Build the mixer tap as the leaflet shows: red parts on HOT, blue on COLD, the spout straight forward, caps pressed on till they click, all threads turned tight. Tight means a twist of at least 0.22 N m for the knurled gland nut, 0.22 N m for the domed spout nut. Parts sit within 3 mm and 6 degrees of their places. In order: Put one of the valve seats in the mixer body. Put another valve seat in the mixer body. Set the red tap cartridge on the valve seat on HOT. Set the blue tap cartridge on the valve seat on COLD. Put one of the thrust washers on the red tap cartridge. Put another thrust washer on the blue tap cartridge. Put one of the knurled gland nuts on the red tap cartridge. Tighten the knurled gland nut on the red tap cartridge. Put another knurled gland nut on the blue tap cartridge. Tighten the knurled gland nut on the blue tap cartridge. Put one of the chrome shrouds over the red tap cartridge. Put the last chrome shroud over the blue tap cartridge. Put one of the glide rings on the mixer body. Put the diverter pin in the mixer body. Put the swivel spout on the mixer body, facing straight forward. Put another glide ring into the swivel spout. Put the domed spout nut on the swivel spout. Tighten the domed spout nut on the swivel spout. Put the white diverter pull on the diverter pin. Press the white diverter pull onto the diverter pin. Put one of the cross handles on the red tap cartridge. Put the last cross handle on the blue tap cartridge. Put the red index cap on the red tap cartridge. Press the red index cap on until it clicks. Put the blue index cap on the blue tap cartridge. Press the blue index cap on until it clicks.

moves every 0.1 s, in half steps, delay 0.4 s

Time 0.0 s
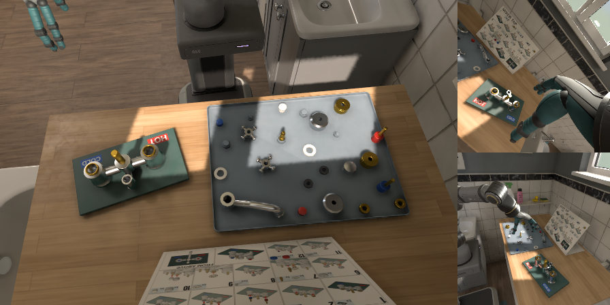C566 R420595361500600500511500401081t513490603i518589604m503590605e463572442

hold
B504502499
B515506497
B530511494
R504502491 B542515492
B550519491
B553520490
B552519490
B545516491
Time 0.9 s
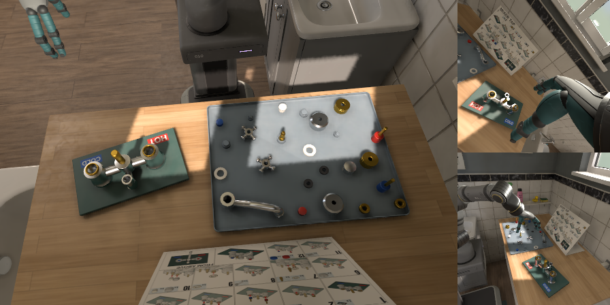C566 R423595351500600500510500400081t513490603i518589604m503590605e468572431

B534513493
B520508496
hold
hold
hold
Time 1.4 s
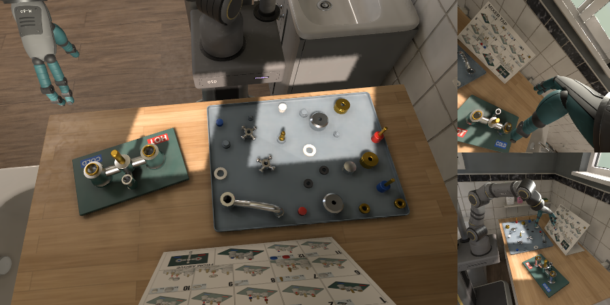C566 R431595328500600500506500400081t513490603i518589604m503590605e478572408

hold
hold
hold
Ri498500500m500490501
Ri497500500m500463490
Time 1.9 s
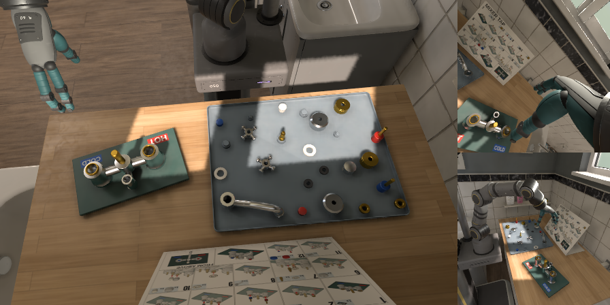C566 R432595327500600500506500400081t513490603i518589604m503590605e479572406

Ri496500500m501450470
Ri497500500m502462462
Rm502482470
Ri499500500
Rm500498494
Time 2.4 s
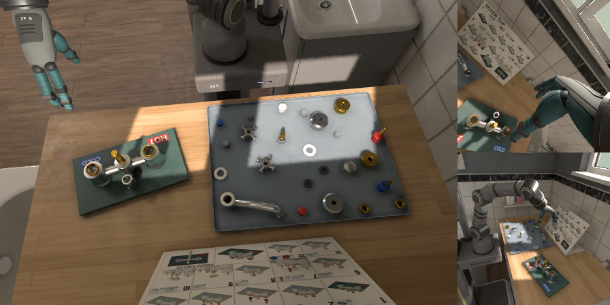C566 R432595327500600500506500400070t513490603i515589604m504554596e479572406

Rm500500496
R509504498t500505501i500496501m500500497
R526512494500502500500t500509500i500491499
R552524487498508498500t500511496i500489496m500500499
R580538481497514495500t500513489i500487488
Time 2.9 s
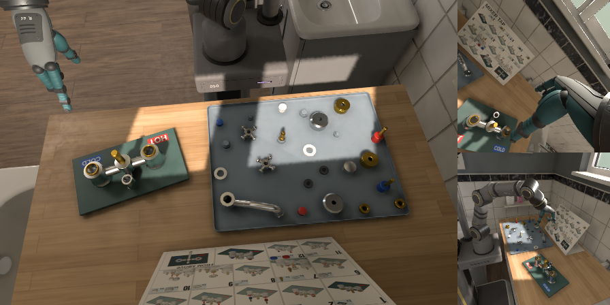C566 R432595327500600500506500400061t513489603i513589604m505536564e479572406

R601548480497520493500t500512487i500489488
R614554479497522493500t500511490i500490491
R618558477495524493500t500505498i499500500
R618558475495524493500t500509498i501492498m500500498
R618558475496524491500t501504499i501496499m499500500
